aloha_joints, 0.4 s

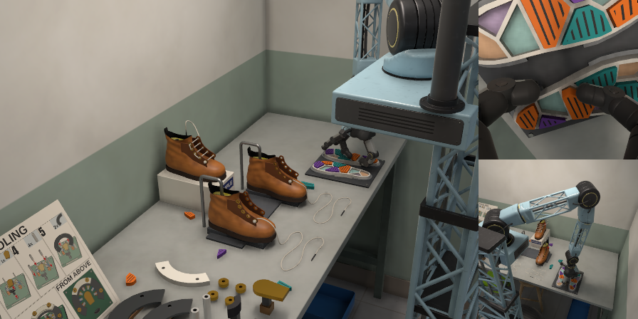R joints 55 67 2 122 -1 -12 -36, 340 -362 31, 5 -2 -100, 95 -31 5, 37, tips 0 -31 158, 30 124 157, 0 29 160, -30 125 157. Torso joints 794. Camera -322 1329 945, 51 -74 -45, -83 -55 -3
[0.963, 1.172, 0.030, 2.131, -0.014, -0.205, -0.623, 0.25, 0.000, -0.031, 0.158, 0.030, 0.124, 0.157, 0.000, 0.029, 0.160, -0.030, 0.125, 0.157, 0.794]

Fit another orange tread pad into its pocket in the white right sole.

[0.956, 1.133, 0.031, 2.139, -0.010, -0.174, -0.617, 0.25, 0.000, -0.031, 0.158, 0.030, 0.124, 0.157, 0.000, 0.029, 0.160, -0.030, 0.124, 0.157, 0.795]
